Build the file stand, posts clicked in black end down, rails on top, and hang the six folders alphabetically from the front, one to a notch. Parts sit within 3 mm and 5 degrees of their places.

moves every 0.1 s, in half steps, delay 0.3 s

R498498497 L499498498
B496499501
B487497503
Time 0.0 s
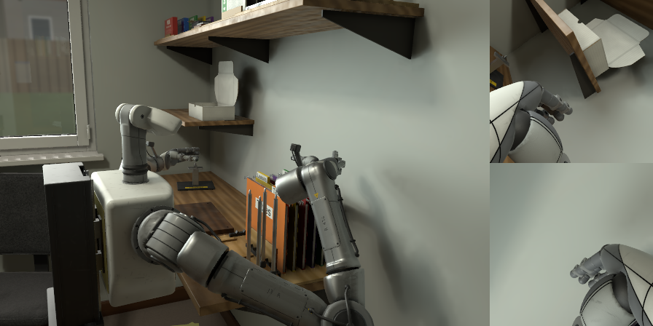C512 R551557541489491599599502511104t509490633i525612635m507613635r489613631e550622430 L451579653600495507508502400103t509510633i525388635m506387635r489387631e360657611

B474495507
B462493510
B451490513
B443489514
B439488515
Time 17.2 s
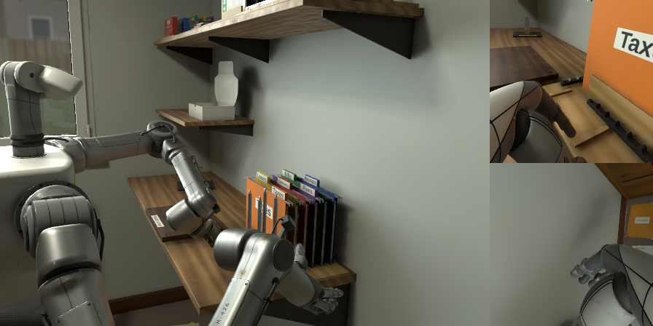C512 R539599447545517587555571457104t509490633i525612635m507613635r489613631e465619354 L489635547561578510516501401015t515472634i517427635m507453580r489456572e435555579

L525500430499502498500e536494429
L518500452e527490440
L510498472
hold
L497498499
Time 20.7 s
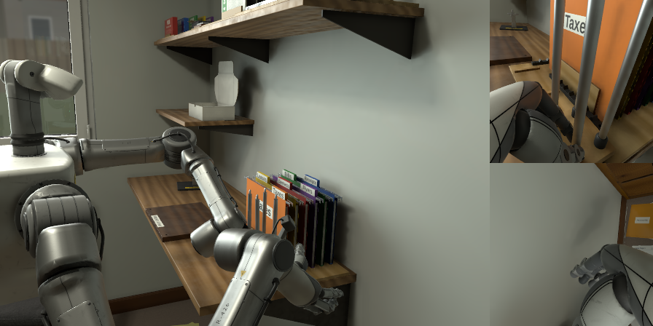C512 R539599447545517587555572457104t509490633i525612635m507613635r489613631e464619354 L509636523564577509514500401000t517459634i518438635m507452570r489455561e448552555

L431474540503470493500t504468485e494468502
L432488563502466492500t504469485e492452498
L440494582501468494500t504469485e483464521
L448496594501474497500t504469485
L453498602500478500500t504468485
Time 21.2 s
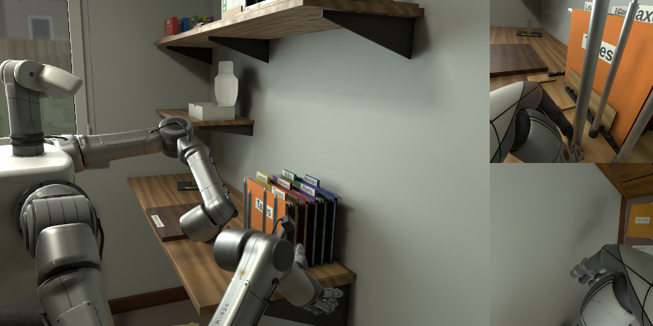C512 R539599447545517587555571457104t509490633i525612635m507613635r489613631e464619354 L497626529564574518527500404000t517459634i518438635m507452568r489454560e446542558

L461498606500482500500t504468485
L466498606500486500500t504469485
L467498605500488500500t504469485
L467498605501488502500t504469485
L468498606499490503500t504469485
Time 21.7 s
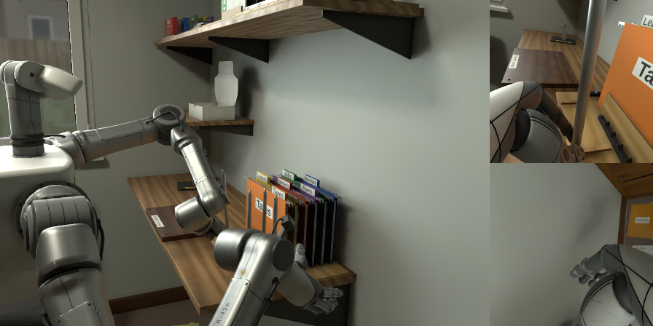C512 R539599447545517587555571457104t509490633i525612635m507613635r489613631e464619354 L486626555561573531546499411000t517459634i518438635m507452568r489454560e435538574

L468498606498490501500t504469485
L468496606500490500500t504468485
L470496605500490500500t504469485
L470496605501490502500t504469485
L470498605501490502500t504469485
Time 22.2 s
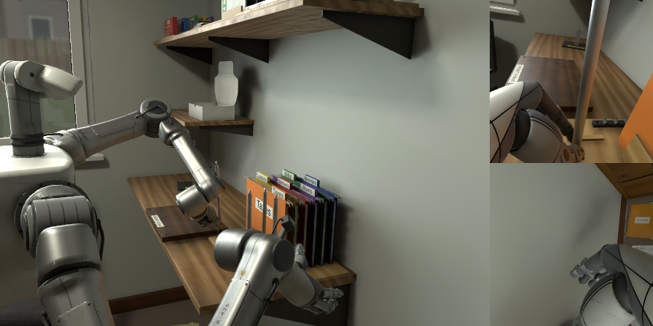C512 R539599447545517587555572457104t509490633i525612635m507613635r489613631e464619354 L478626580558574535553499415000t517459634i518438635m507452568r489454560e422536588

L470498605498490501500t504469485
L470496605498490501500t504469485
L468496606500490500500t504468485
L470498605500492500500t505469485
L470498605500492500500t505469485
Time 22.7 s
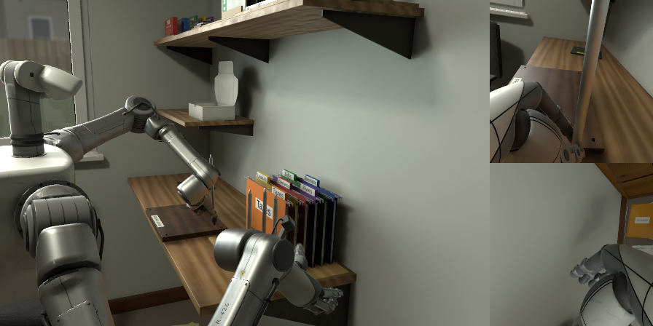C512 R539599447545517587555572457104t509490633i525612635m507613635r489613631e464619354 L470626612553575540561499421000t517459634i518438635m507452568r489454560e403534602

L470496605500490500500t505469485
L470496605500490500500t505469485
L470496605501490502500t505469485
L470498605501492502500t505469485
L470496605500492500500t505469485
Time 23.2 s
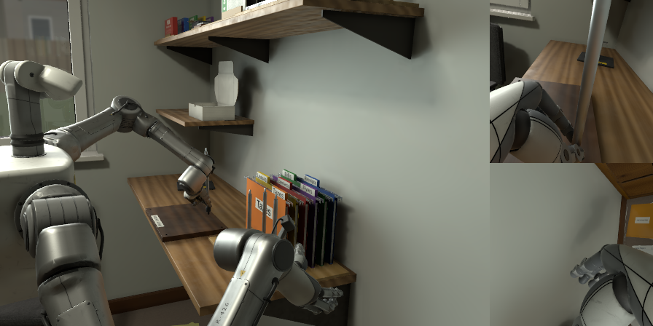C512 R539599447545517587555571457104t509490633i525612635m507613635r489613631e464619354 L463626641549575544568499427000t517459634i518438635m507452568r489454560e389536608

L471496602500490500500t505469485
L472496604500490500500t505469485
L472498604500490500500t505469485e503526505
L471496602500492500500t505469485e511528505
L473496596500492500500t505469485
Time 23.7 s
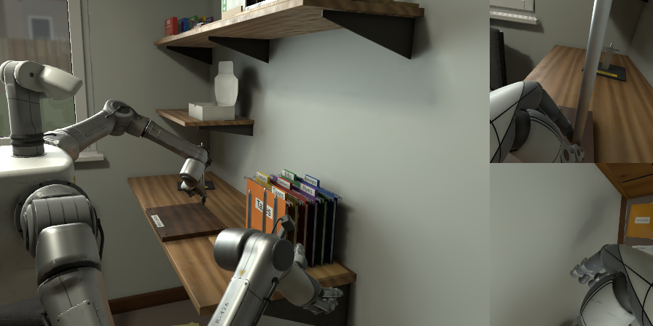C512 R539599447545517587555571457104t509490633i525612635m507613635r489613631e464619354 L455625669544576548574500433000t517459634i518438635m507452568r489454560e383541611

L476496586500492500500t505469485
L483498565502494499500t505469485
L489496541502496499500t505469485
L495496518t505469485
Lt505469485
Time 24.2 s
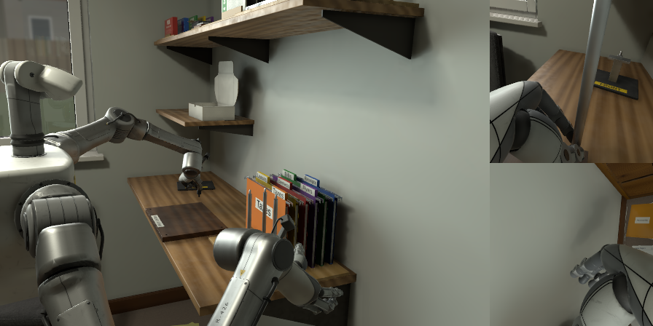C512 R539599447545518587555571457104t509490633i525612635m507613635r489613631e464619354 L448625695539577550579500439000t517459634i518438635m507452568r489454560e385548612

Lt505469485
Lt505469485
Lt505469485
Lt505469485
Lt505469485
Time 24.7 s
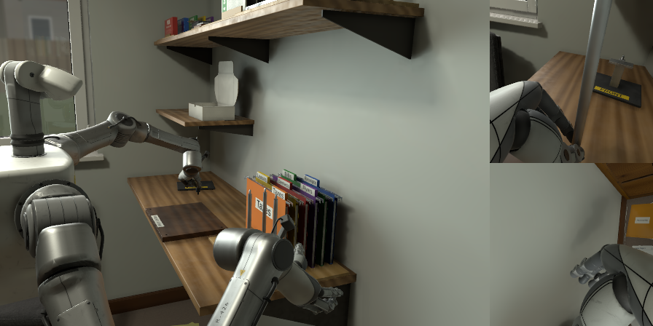C512 R539599447545517587555571457104t509490633i525612635m507613635r489613631e464619353 L447625699539577551580500440000t517459634i518438635m507452568r489454560e386549612

L499498496t505469485
Lt505469485
Lt505469485
Lt505469485
Lt505469485
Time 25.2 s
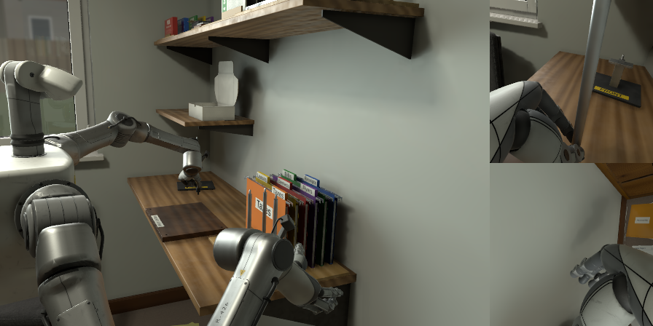C512 R539599447545518587555571457104t509490633i525612635m507613635r489613631e464619354 L447625699539577551580500440000t517459634i518438635m507452568r489454560e386549612

L499508498501500502500t505469485
L501526497502500503500t505469485
L501538494502500503500t505469485
L501538497t505469485
L496526498t505469485
L498510497t505469485
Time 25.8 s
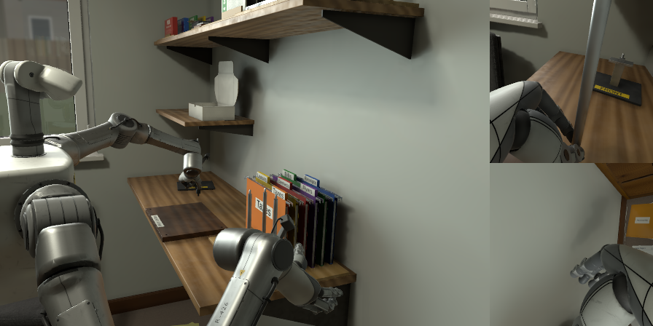C512 R539599447545517587555571457104t509490633i525612635m507613635r489613631e464619354 L448629699538577552580501440000t517459634i518438635m507452568r489454560e388553612

Lt505469485
Lt505469485
Lt505469485
L497500499
L497502499498500501500
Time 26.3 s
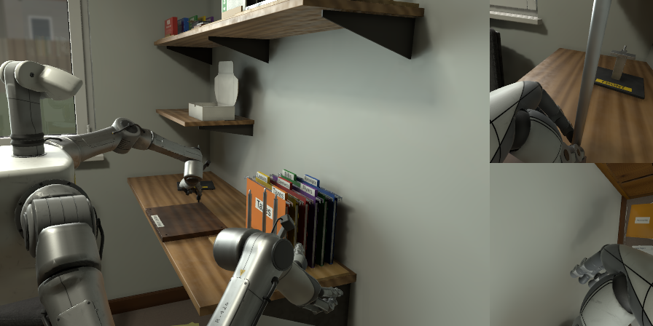C512 R539599447545517587555571457104t509490633i525612635m507613635r489613631e464619353 L448634699537577552580502440000t517459634i518438635m507452568r489454560e389555612

L497506499
L499512498
L498512497
hold
hold
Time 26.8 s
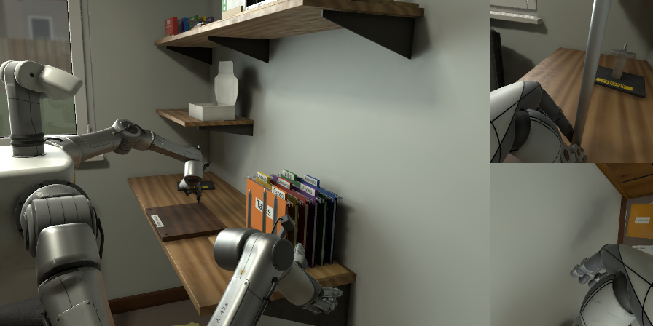C512 R539599447545517587555571457104t509490633i525612635m507613635r489613631e464619354 L448636699537577551580502440000t517459634i518438635m507452568r489454560e390557611

hold
hold
hold
hold
L497496499
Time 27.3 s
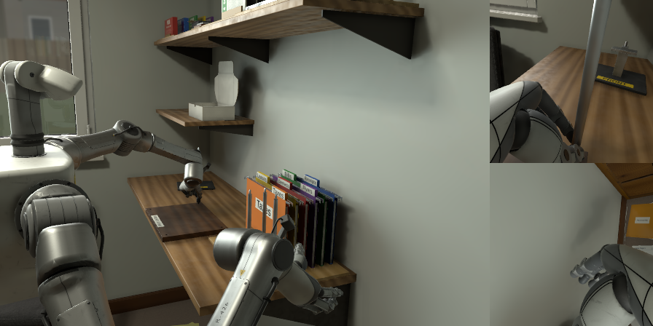C512 R539599447545517587555571457104t509490633i525612635m507613635r489613631e464619353 L448637699537577551580502440000t517459634i518438635m507452568r489454560e390557611

hold
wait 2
L499506498
L498518497
L498524497
L497516499
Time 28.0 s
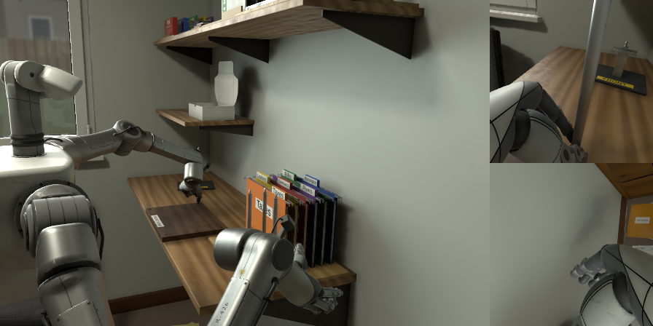C512 R539599447545517587555571457104t509490633i525612635m507613635r489613631e464619354 L448637699537577551580502440000t517459634i518438635m507452568r489454560e390557611

L497516499
L497520499
L500524500
L497524499t504469485
L497524499t503469485
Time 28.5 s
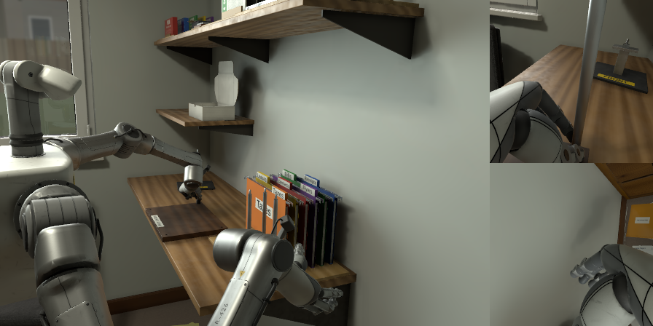C512 R539599447545517587555572457104t509490633i525612635m507613635r489613631e464619354 L448640698537577552580502440000t517459633i518438635m507452568r489454560e391560611

Lt503469485
Lt503469485
L497524499t503469485
Lt503469485
L497502502498500501500t501484494i502517494
Lt500501500i500501500
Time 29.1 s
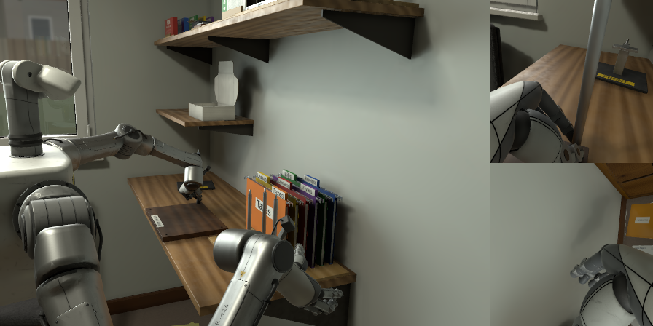C512 R539599447545517587555572457104t509490633i525612635m507613635r489613631e464619354 L448640698537577552580502440000t517458633i518437635m507452568r489454560e391560611

L497504499i500499500
hold
Lt500499500i500499500
Lt500500499
L493494490t499504500i499495500m500500501
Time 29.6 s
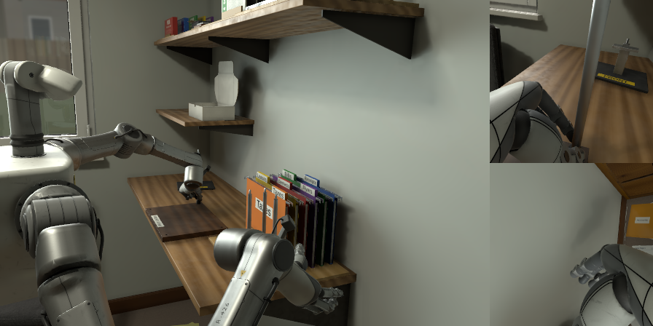C512 R539599447545518587555571457104t509490633i525612635m507613635r489613631e464619354 L448640699537577552580502440001t517461634i518436635m507452568r489454560e391560611

L485484474498502501500t498511500i499490500m500500502r500502505
L490478449498506501500t498512501i499490500m500501508r500503507
L507484425498512504500t499507501i499495500m500500506r500502508
L526492410498518504500i499500500m500500507r500501506
L537500405498522504500m499501506r500500504
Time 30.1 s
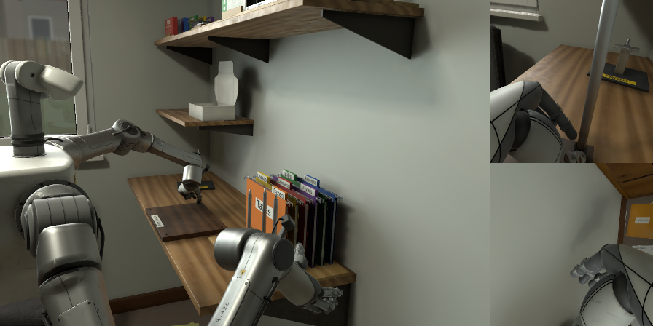C512 R539599448545518587555571457104t509490633i525612635m507613635r489613631e464619354 L446638693538578551579502438014t515470634i517426635m507452571r489456564e387554612

L539504401498520501500
L535504399498520501500m500500502r500500501
L531500397498520501500m500500501
L529498398497518499500e518478490
L528498396499518498500m500500501
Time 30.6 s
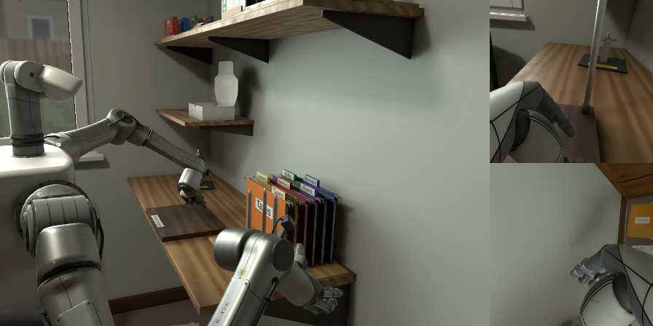C512 R539599447545517587555571457104t509490633i525612635m507613635r489613631e464619354 L455638668544579543566503425016t515472635i516426635m507453579r489457571e386546612

L527498397499518498500
L527500397499518498500
L525498398499518498500
L525498398500518500500
L525498398498518501500
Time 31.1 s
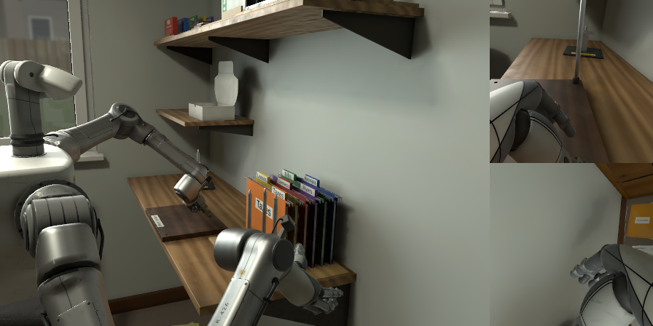C512 R539599447545517587555571457104t509490633i525612635m507613635r489613631e464619354 L463638643551579535554502416016t515472635i516426635m507453580r489457571e389542610

L528498399499518498500e544496480
L528498399499518498500e549496476
L525498398499516498500
L525498398499516498500
L525498398499518498500
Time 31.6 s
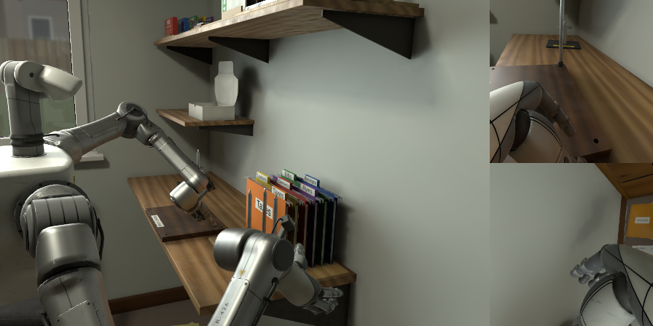C512 R539599447545517587555571457104t509490633i525612635m507613635r489613631e464619354 L471637613557578525538502408016t515472635i516426635m507453580r489457571e400540605

L526498400499518498500
L526498400499518498500e554504466
L526496400500518500500e558504458
L525496398500518500500e557506456
L525498398499518498500e554510456
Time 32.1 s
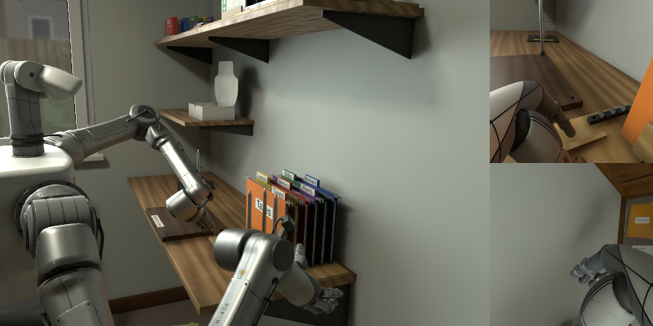C512 R539599447545517587555571457104t509490633i525612635m507613635r489613631e464619354 L479637585561578515523501403016t515472635i516426635m507453580r489457571e414541597

L526498400499518498500e552510455
L525498401499518498500e551510451
L524498404499518498500
L523498409499516498500
L518496427499514498500
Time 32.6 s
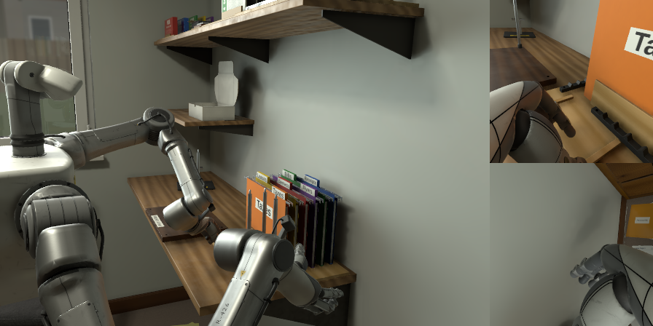C512 R539599447545517587555571457104t509490633i525612635m507613635r489613631e464619354 L487637557563577505507501400016t515472635i516426635m507453580r489457571e429543584

L511498449499510498500
L507498471
L501498487
hold
hold
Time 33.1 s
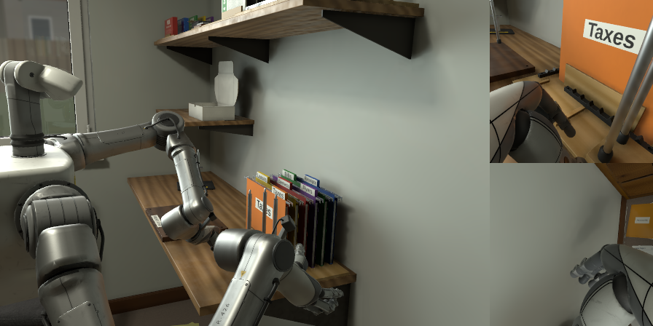C512 R539599447545517587555572457104t509490633i525612635m507613635r489613631e465619354 L491636540564577498497500400016t515472635i516426635m507453580r489457571e437545575

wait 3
L498500504
hold
L497500502
hold
hold
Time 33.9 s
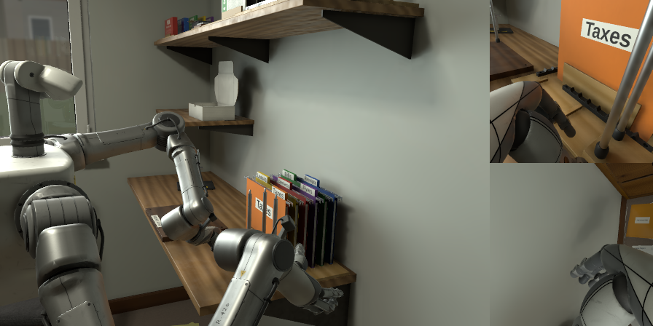C512 R539599447545517587555572457104t509490633i525612635m507613635r489613631e464619354 L492636540564577498497500400016t515472635i516426635m507453580r489457571e437545575

L512500499500502500500
L526502499
L538504499
L539504497t500497500i500502500
L532502497t501494500i500505500
L523500499i500505500
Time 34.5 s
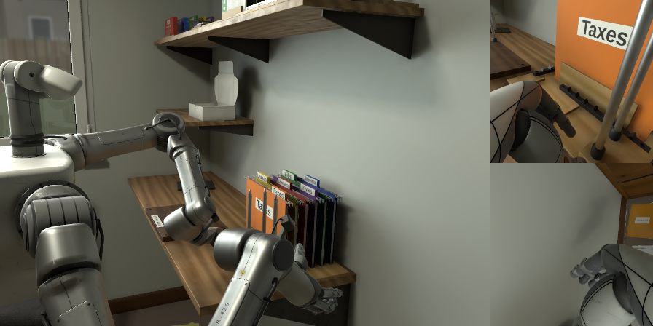C512 R539599447545517587555571457104t509490633i525612635m507613635r489613631e464619354 L495637540564577498496500400016t515472635i516426635m507453580r489457571e438546573

L513500501t501495500i500506500
Lt501495500i501506500
Lt501495500i501506500
Lt501495500i501506500
Lt501495500i500506500
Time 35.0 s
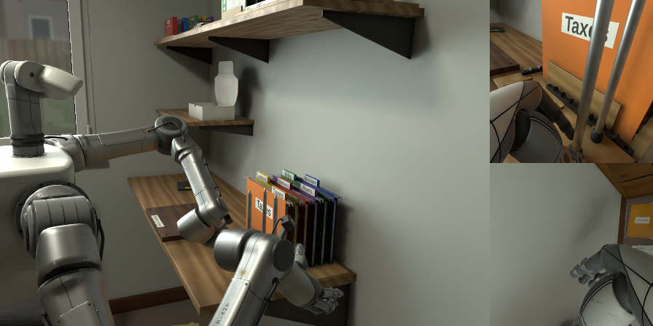C512 R539599447545517587555572457104t509490633i525612635m507613635r489613631e464619354 L503638539564577498496500400006t516465635i516432636m507453580r489457571e439547572

Lt501494498i501506498
Lt502481493i503519492m500500497r500500498
Lt504470486i506530485r500500497
L497496499t504466483i506532482m500500496r500500497
L497482499t504466483i507533482m500500497r500500497
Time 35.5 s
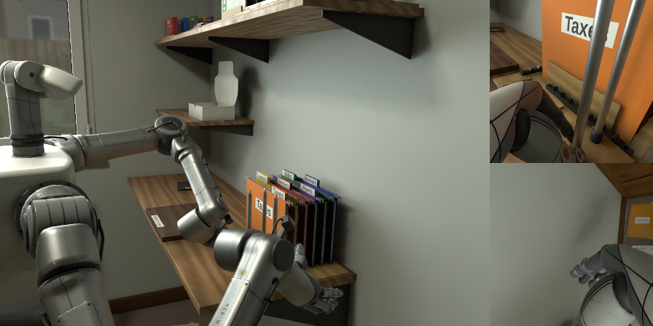C512 R539599447545517587555571457104t509490633i525612635m507613635r489613631e464619354 L503638539564577497496500400000t517461635i517437636m507453580r489457571e439547572

L496466501t504467484m500500497r500500497
L484454501t503467484m500500497r500500497
L472452509t504467484m500500497r500499497
L465466541500490500500t504467484m500500497r500499497
L464484575500480500500t504467484m500500497r500499497
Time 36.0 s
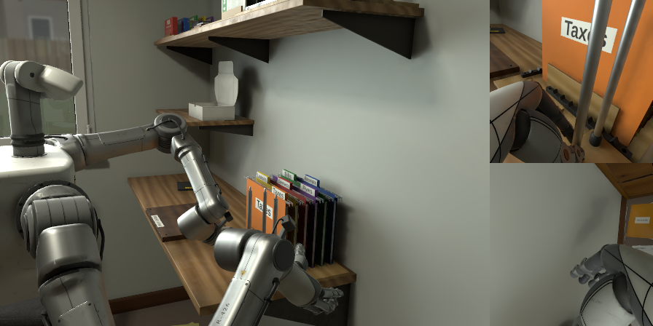C512 R539599447545517587555572457104t509490633i525612635m507613635r489613631e464619354 L502634539564577498496500400000t517460634i517438635m507453575r489457566e438543573

L469498594498476501500t504467484m500500497e464496544
L474504600498476501500t504467484m500500497r500499498e463498542
L477502601500478500500t504467484m500499497
L477498601501478502500t504467484r500498499
L475494602501480502500t504467484
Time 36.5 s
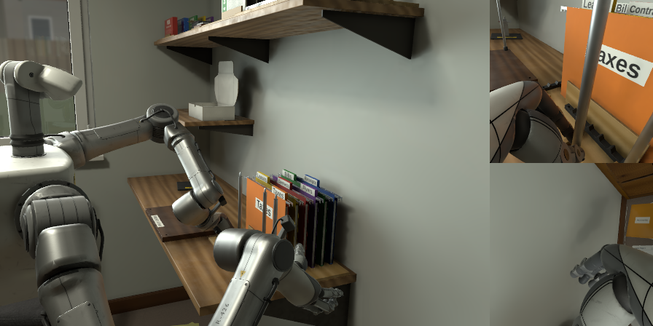C512 R539599447545517587555571457104t509490633i525612635m507613635r489613631e464619354 L495628555563577506510499400000t517460634i517438635m507453570r489455562e428539583

L474494600500480500500t504467484
L474494600502480499500t504467484
L474492600502480499500t504467484
L475490599500482500500t504467484
L475490599500482500500t504467484e459494525
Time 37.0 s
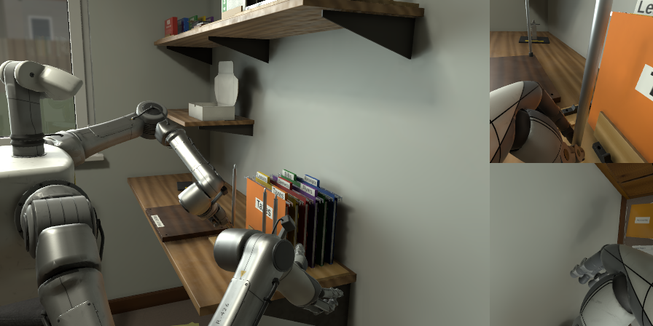C512 R539599447545517587555571457104t509490633i525612635m507613635r489613631e464619354 L489628583561577517528499404000t517460634i517438635m507452568r489453560e416538595

L474490600502482499500t503467484
L475490599502482499500t503467484
L475492592500482500500t503467484
L478492581500484500500t503467484
L483494560500488500500t503467484
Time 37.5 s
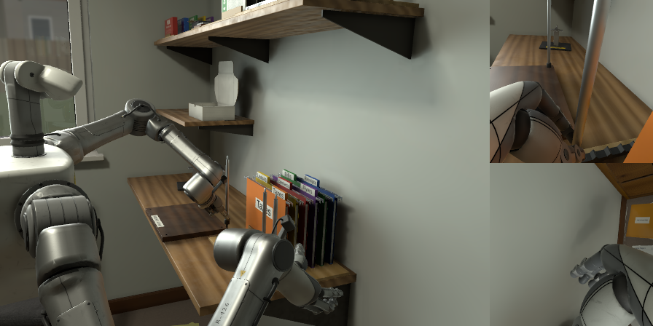C512 R539599447545517587555572457104t509490633i525612635m507613635r489613631e464619354 L482626610557577528544500410000t517460634i517438635m507452568r489453560e404537602

L488496540t503467484
L494496519502496499500t503467484
Lt503467484
L497496499t503467484
Lt503467484
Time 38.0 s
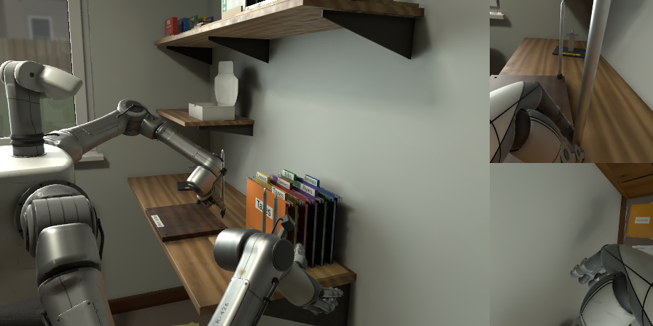C512 R539599447545517587555571457104t509490633i525612635m507613635r489613631e464619354 L478625627554578533553500415000t517460634i517438635m507452568r489453560e398538605

L498502501t503467484
L497518499504500502500t503467484
L497536499505500504500t503467484
L499540498t503467484
L499536498t503467484
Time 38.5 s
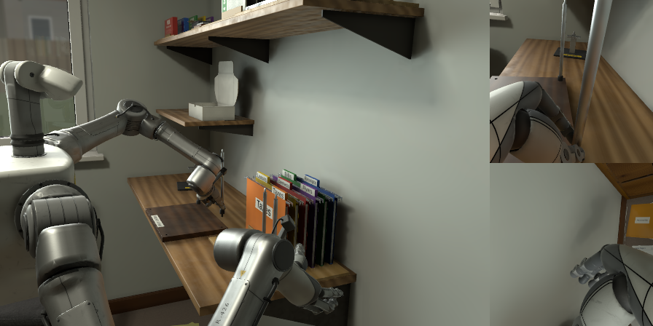C512 R539599447545517587555571457104t509490633i525612635m507613635r489613631e464619354 L478626628553577535554500416000t517460634i517438635m507452568r489453560e400539605

L497518499t503467484
Lt503467484
Lt503467484
L497498499t503467484
L497500499t503467484
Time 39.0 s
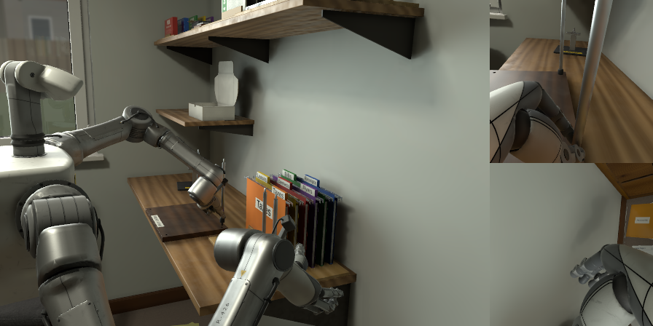C512 R539599447545518587555571457104t509490633i525612635m507613635r489613631e464619354 L478634627552577536554503416000t517460634i517438635m507452568r489453560e402543604

L496504501t503467484
L496506501t503467484
L497510499t503467484
L497514499t503467484
Lt503467484
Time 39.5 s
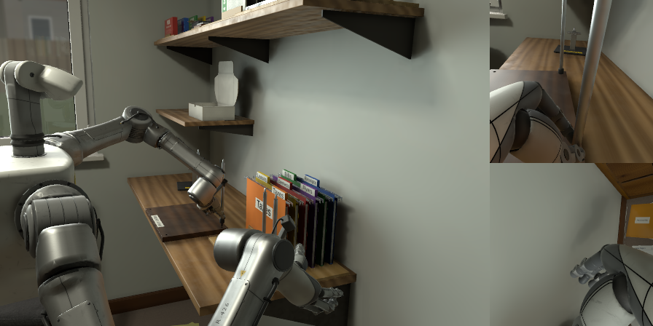C512 R539599447545517587555571457104t509490633i525612635m507613635r489613631e464619354 L478635627552577536554503416000t517460634i517438635m507452568r489453560e403544604

Lt503467484
Lt503467484
Lt503467484
L497502499t502467484
L497514499t502467484
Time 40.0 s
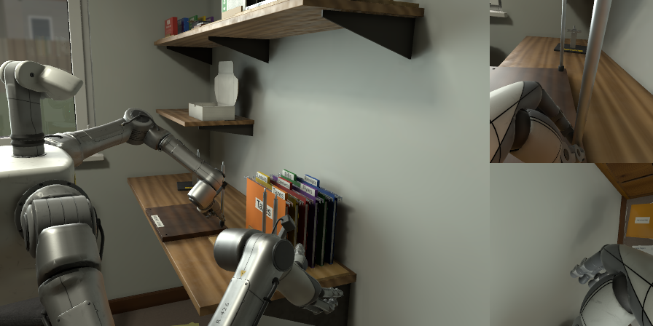C512 R539599447545517587555571457104t509490633i525612635m507613635r489613631e464619354 L478637627552577536554503416000t517460634i517438635m507452568r489453560e403545604

L497524499t502467484
L497520499t502467484
L496518501500500500500t502467484
L497520502t502468484
L497522502t504467484
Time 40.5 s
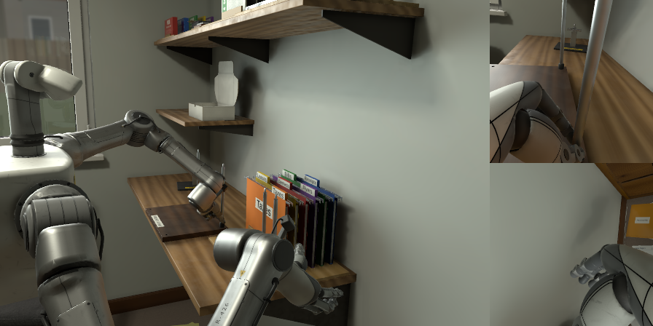C512 R539599447545517587555571457104t509490633i525612635m507613635r489613631e464619354 L478639627553577536554503416000t517459634i517438635m507452568r489453560e404547604

L498524501t504467484
Lt504468484
L497524502t504468484
Lt504468484
Lt504468484
